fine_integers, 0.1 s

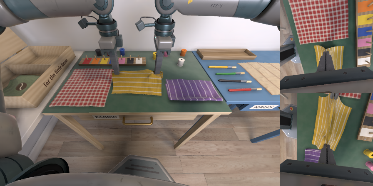R 539 -24 888, 0 0 -100, 99 12 0, 2. L 514 169 888, 0 0 -100, 99 13 0, 2. Base. Camera 132 10 1192, 64 8 -76, 12 -99 0
53934,-2364,88809,20799,23540,-3,227,51413,16890,88796,20745,23583,-48,214,0,0,0

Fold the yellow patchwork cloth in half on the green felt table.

55039,-2282,91521,20786,23543,-7,0,52605,17079,91597,20741,23599,-10,0,-1,-1,0
